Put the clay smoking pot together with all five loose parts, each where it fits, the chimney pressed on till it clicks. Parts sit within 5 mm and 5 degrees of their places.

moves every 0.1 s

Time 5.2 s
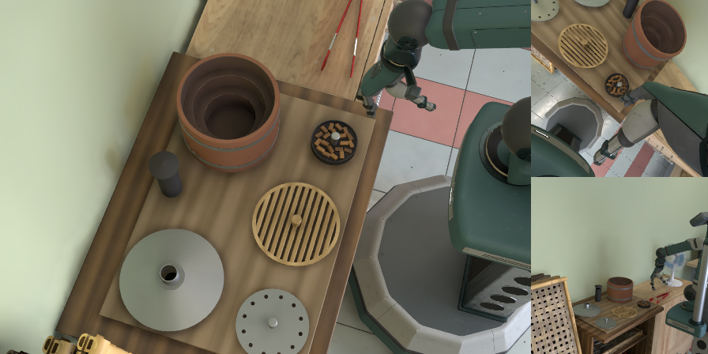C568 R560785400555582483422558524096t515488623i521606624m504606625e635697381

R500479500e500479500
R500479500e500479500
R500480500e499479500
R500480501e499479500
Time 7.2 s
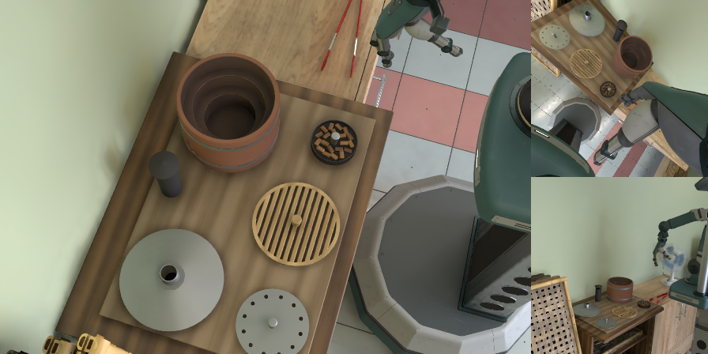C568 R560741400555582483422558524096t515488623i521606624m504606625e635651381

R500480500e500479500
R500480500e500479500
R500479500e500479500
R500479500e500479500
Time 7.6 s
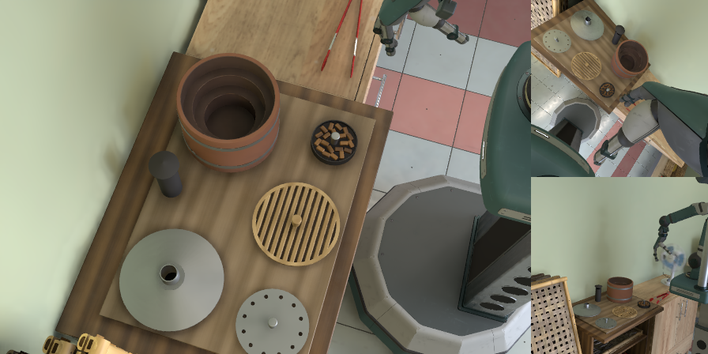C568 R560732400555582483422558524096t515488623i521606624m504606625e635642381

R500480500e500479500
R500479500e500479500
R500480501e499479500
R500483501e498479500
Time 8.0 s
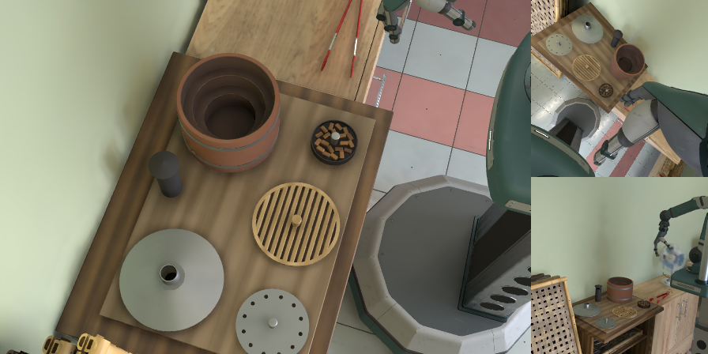C568 R560722400555582483422558524096t515488623i521606624m504606625e635633381

R500487500e498481501
R500491500e499487500
R500494500e500494500
hold
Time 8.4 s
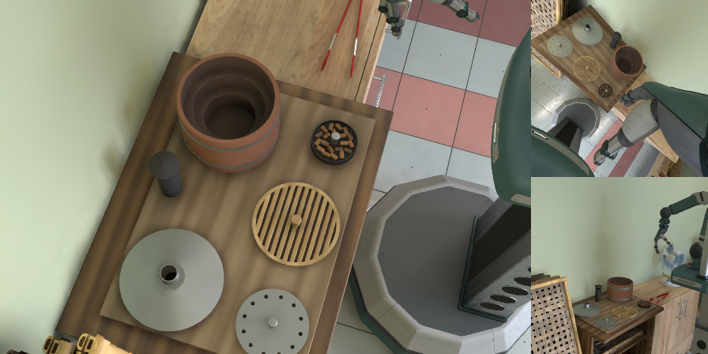C568 R560718400555582483422558524096t515488623i521606624m504606625e635627381

hold
R497509500500500502500t500502501i500498501m500498500
R494519500501499504500t500512501i500488501m500488500
R488530501502499506500t500511501
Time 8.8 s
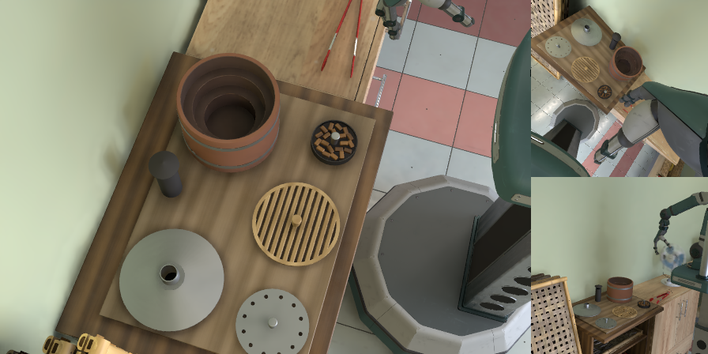C568 R559722400553583484420555524096t515492624i521601625m504603625e633627382

R483538502502499507500t500513500i500488500m500488500
R480543503502499508500t500511500i500489500m500488500
R479545503503499509500t500513500i500488500m500488500
R479545502503499510500t500514500i500489500m500488500
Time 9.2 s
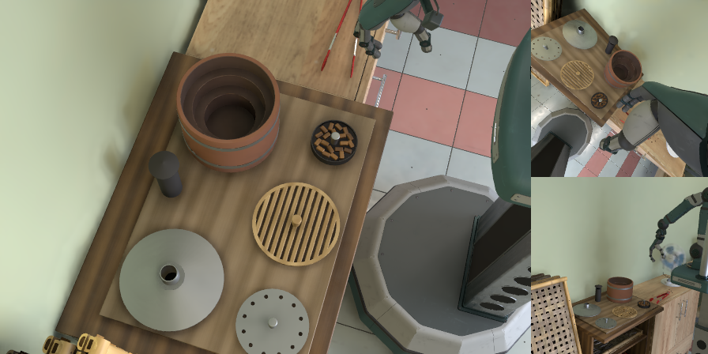C568 R552738401546588487415547524068t515505624i521587626m504589625e620626386

R478545502503499510500t500512500i500489500m500488500
R479546502503499510500t500510500i500493500m500489500
R479546502503499510500t501511499i500491499m500496499
R482547501502499510500t500501500i500496500m500496500
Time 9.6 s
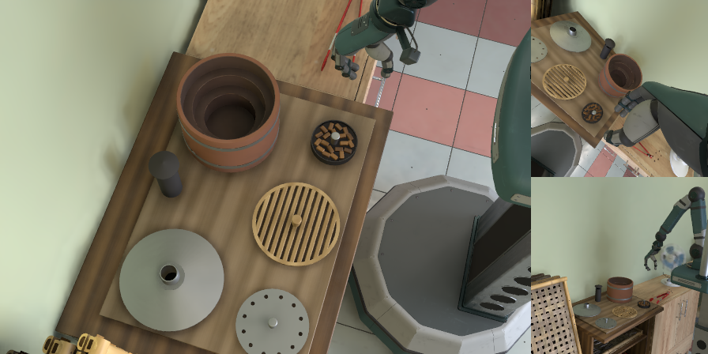C568 R542757402534594491409535524040t515519624i521575626m504574625e600628391

R484548501502499510500t500505499i500494499m500497499
R486549501503499510500t502522494i499484496m500489498
R488550501503499511500t500508499i500494499m500498500
R491550500502499511500t499494501i500505501m500502501
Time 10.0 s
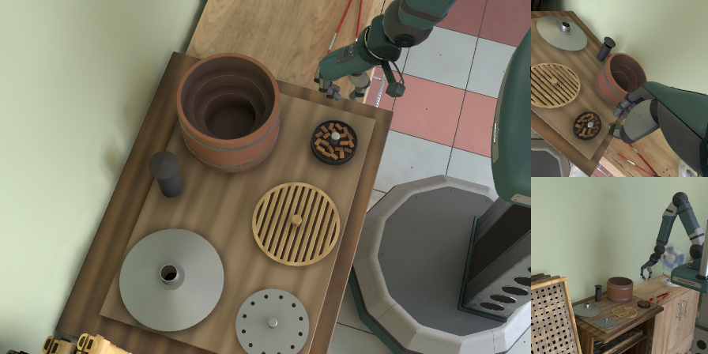C568 R534781403519598496405519523013t517536621i520561623m504567624e575639397

R495551499502500510500
R501550498502500510500
R505548497502499509500
R505539498502499507500
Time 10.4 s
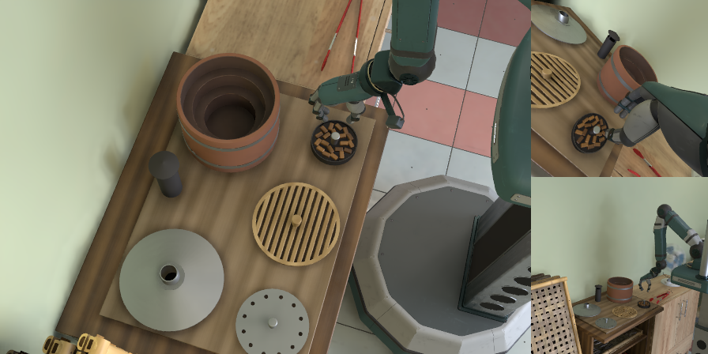C568 R534802402505600499403506523034t515522624i521571625m504572625e551660402

R502528499501500505500
R500517500501500503500
R500510500500500502500
hold
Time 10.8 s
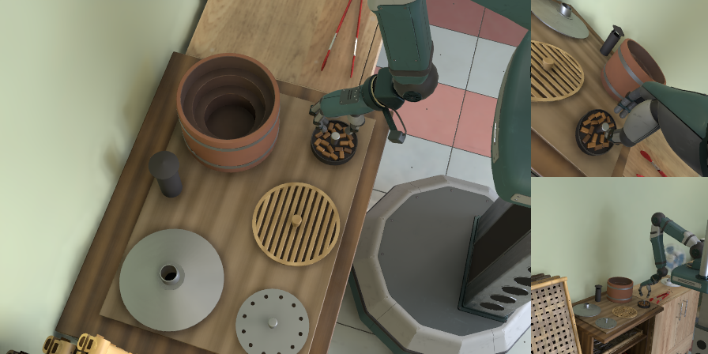C568 R534811402500600500403500523035t515522624i521571625m504572625e544672403

hold
hold
R500513500t501505500i500496500m500495500
R500526500
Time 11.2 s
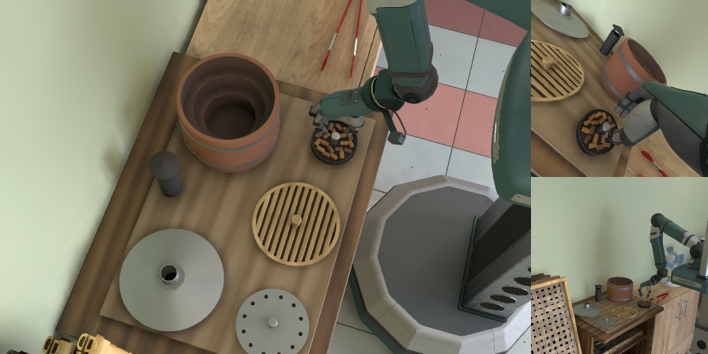C568 R534813402500600500403500523033t515523624i521571625m504571625e543675404

R500529500i500496500m500495500
R500523500t500504500i500496500m500495500
R501513500i500496500m500495500
Rt500503500i500496500m500495500
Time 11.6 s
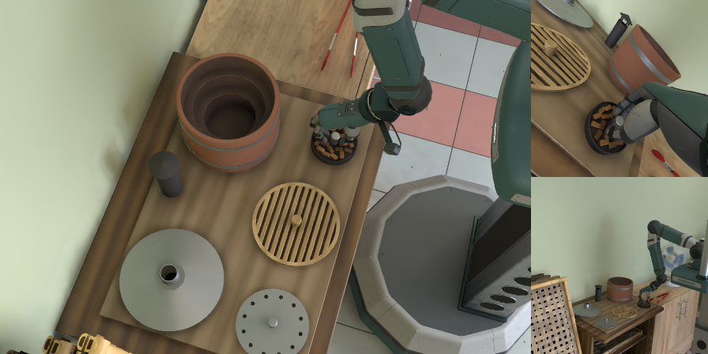C568 R534823402500600500403500523023t515528624i521566625m504565625e539686404

Rt500503500i500496500m500495500
Rt500503500i500496500m500495500
Rt500504500i500496500m500495500
Rt500504500i500495500m500495500
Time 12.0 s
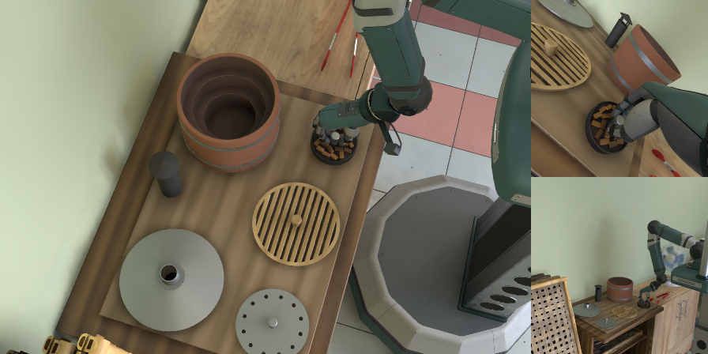C568 R534823402500600500403500523014t515531624i521561625m504558625e539686404

Rt500504500i500495500m500495500
Rt500505500i500495500m500494500
Rt499500500i500495500m500500499
Rt500504499i500498499m500499499
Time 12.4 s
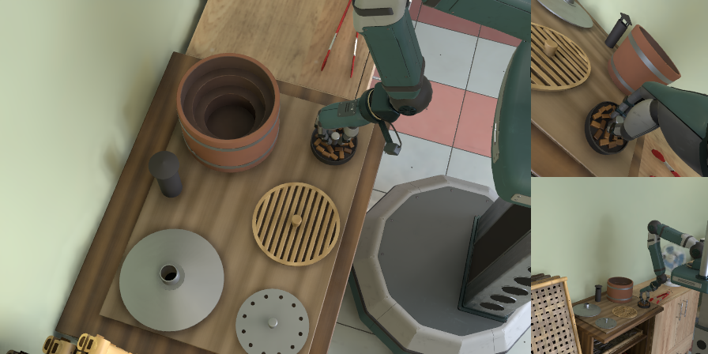C568 R534823402500600500403500523008t515532625i521556626m504554626e539685404

Rt500508497i500497498m500498498
hold
Rt500507498m500496499
Rt500505499
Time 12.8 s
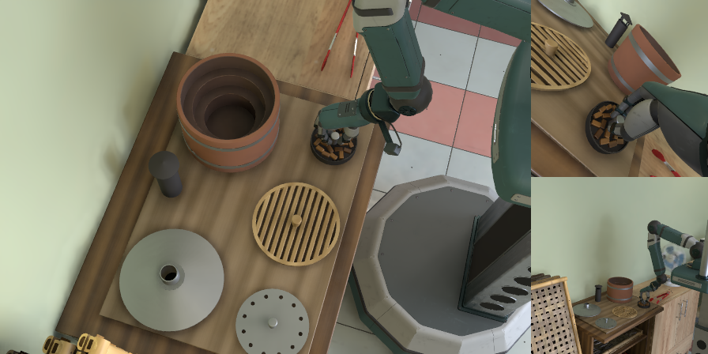C568 R534823402500600500403500523007t516534624i521556625m504555625e539686404

R500499501
R500491501m500497499
R499480500
R496466500
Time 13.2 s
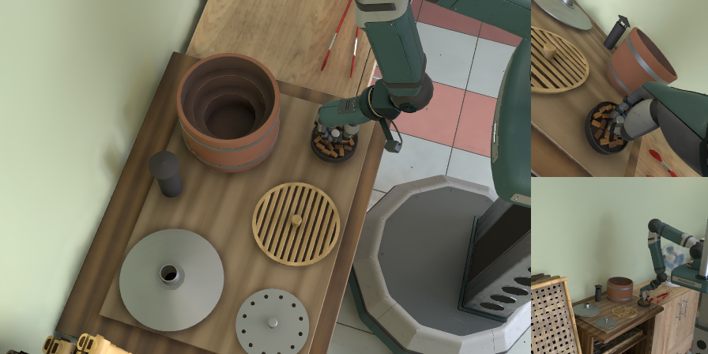C568 R534821402500600500403500523007t515533624i521556625m504554626e541681404

R493456501
R491451502t500506498
R489451502t500507498i500496499
R485451503
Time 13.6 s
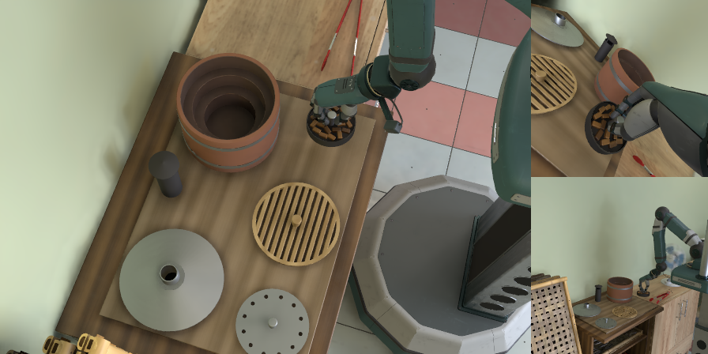C568 R530799403500600500403500523006t516534624i521556625m503555626e553659401

R481452503m501496498
R475457504500499500500
R467463506
R459475507
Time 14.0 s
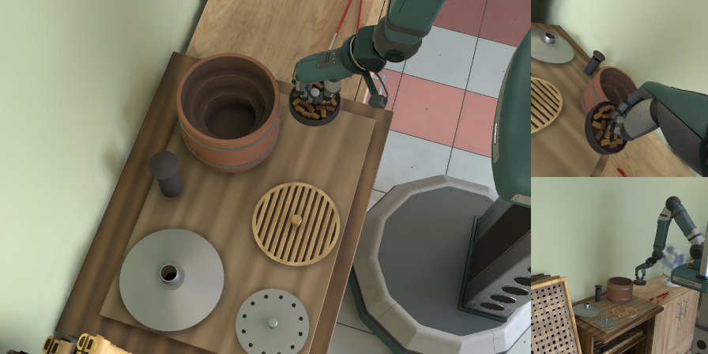C568 R521783404500600500402500522006t516534624i522555625m504555626e568643397

R453486508
R450497509500499500500
R450503509
R452507508
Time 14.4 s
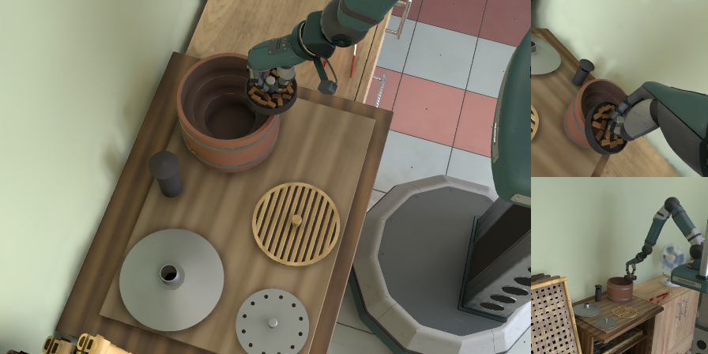C568 R498778408501600500402501521006t516534624i522555625m504555626e564646398

R455507508
R463508506
R474507504
R485506503
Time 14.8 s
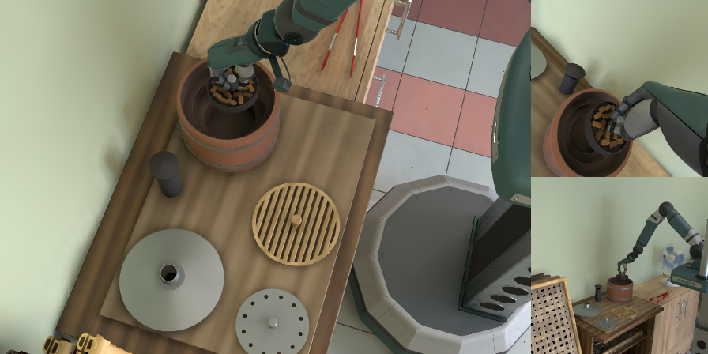C568 R482782411501600500402501521006t516534624i522555625m504555626e556654399

R493504502
hold
R500500500
hold
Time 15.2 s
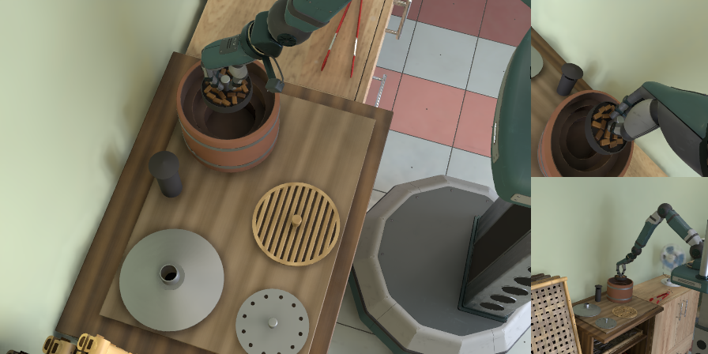C568 R480783412500600500402500521006t516534624i522555625m504555626e555656400

hold
R501510499502497501500
R501521498504495502500
R501534498505494503500
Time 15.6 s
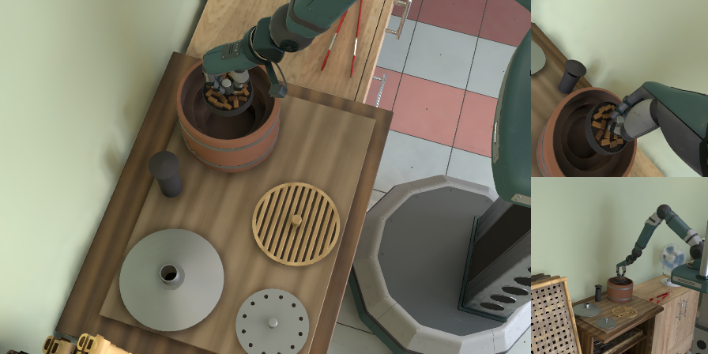C568 R481788411499600503402498517006t516534624i522555625m504555626e552659400

R500541498504495503500
R501542499503497502500
R501538499
R500532500500500500500
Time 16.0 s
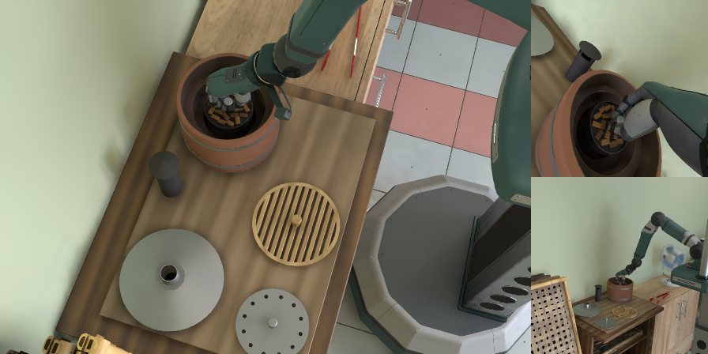C568 R481803411496600507401495512006t516534624i522555625m504555626e544672401

R500527500i499497499m501495497
R501525500
R501523500
R500518500
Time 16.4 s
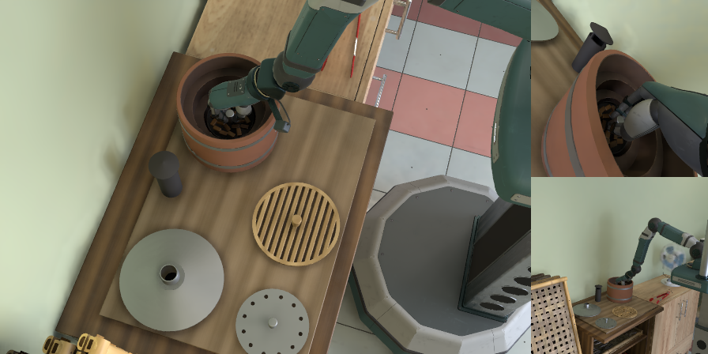C568 R481817411496600507401495512006t516534624i521555625m505555626e540682402

R500512500
R500506500
hold
hold
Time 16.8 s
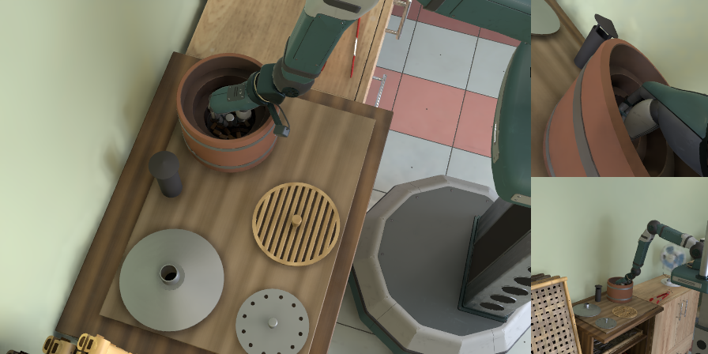C568 R481820411496600507401495512006t516534624i521556625m505555626e539685402

Rt500505499i500498499m500496498
Rt500502500i500499500m500499500
Rt500499500i500501500m500501500
Rt500497500i500503500m500503500
Rt500495500i500505500m500505500
Rt500488500i500514500m500515499
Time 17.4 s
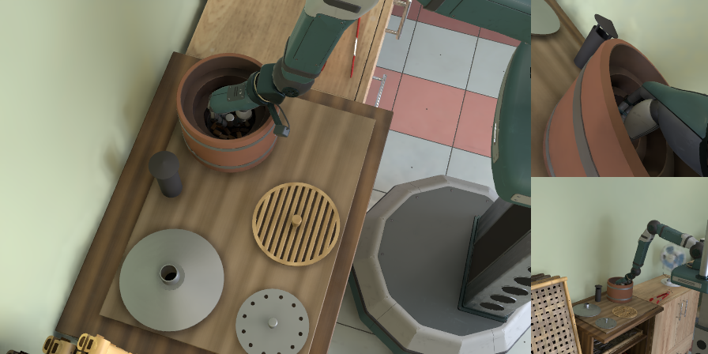C568 R481820411496600507401495512011t516532624i521558625m504557626e539685402

Rt499493500i500506500m500507499
R501492500t499485499i500510500m500511499
R501481499t499488499m500505500
R501467496t500497500
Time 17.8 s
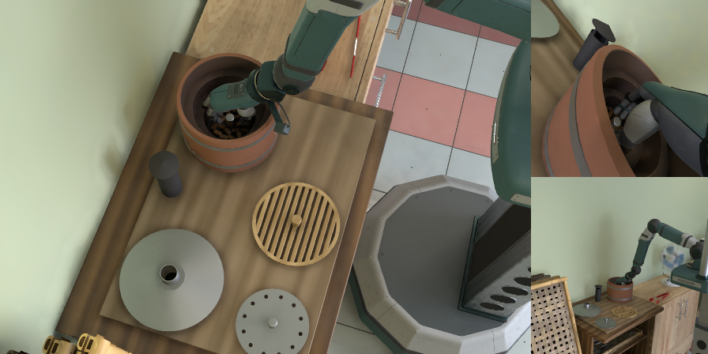C568 R481816411496600507401495512038t515518624i521570625m504570625e540681402

R502456493499500500500t500504500
R503451486498500501500t500506501
R505452478497500501500
R507459468495500501500
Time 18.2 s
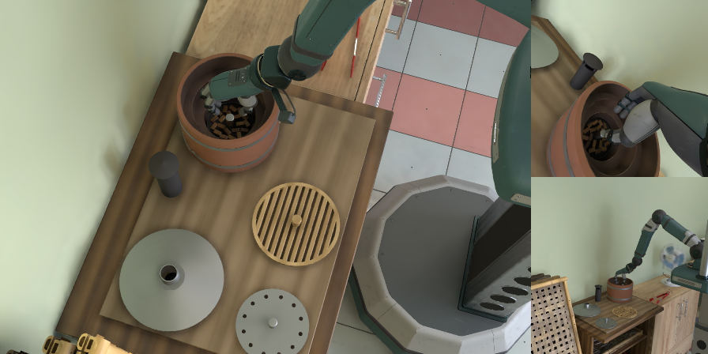C568 R482797405494600504401494512036t515521624i521572625m504572625e548664398

R509468459494499501500
R510479453493499501500
R510489449492499501500
R510498446492498501500
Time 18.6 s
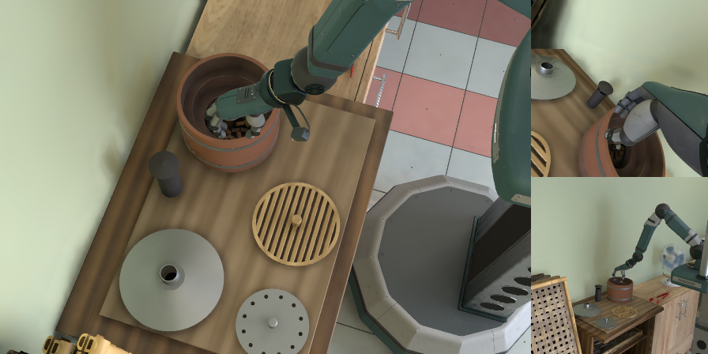C568 R486787386492600494401493512035t515522625i521572625m504572625e554655388

R511505446492498501500
R511510446491498501500
R511513446491498500500
R511516447491498500500
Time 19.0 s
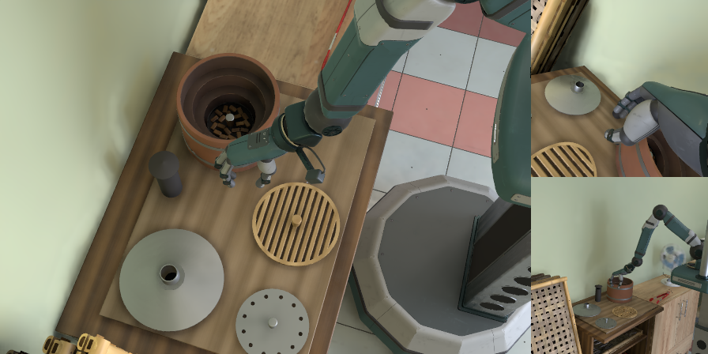C568 R490790363492598482401493509035t515522625i521572625m504572625e552658377

R511517448491498500500
R511518448492498499500
R511518448492497499500
R511519448492497499500
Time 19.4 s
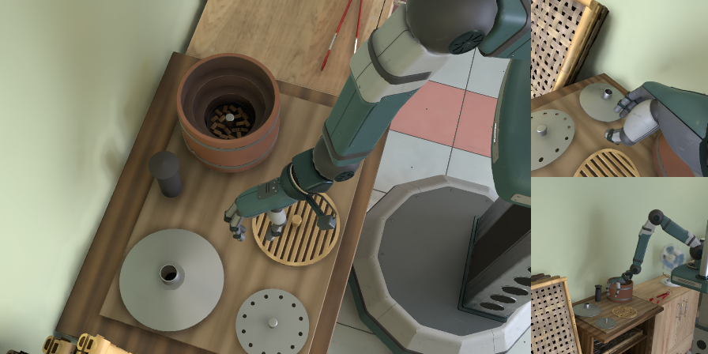C568 R495798340493595470400495507035t515522625i521572625m504572625e550665365

R511519449492498499500
R511521450491498498500
R511522452492498498500
R509522460493499498500
